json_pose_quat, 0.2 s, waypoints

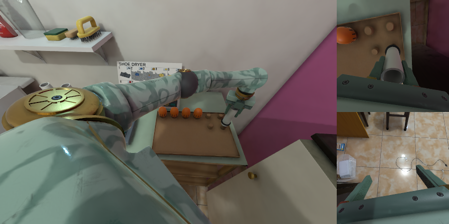R -203 -455 516, -41 -42 -81, -84 51 16, 110. L 620 149 928, 0 0 -100, 41 -91 0, 39. Base. Head 50 49. Camera 109 59 1392, 43 50 -75, 76 -65 0
{"right": {"position": [-0.203, -0.455, 0.516], "rotation": [0.300, 0.488, -0.816, 0.079], "gripper": 0.110}, "left": {"position": [0.620, 0.149, 0.928], "rotation": [0.001, 0.978, 0.209, 0.000], "gripper": 0.039}, "base": [0.000, 0.000, 0.000], "head": [0.867, 0.851]}

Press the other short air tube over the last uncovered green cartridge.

{"left": {"position": [0.589, 0.180, 0.948], "rotation": [-0.003, 0.973, 0.230, -0.003], "gripper": 0.029}}
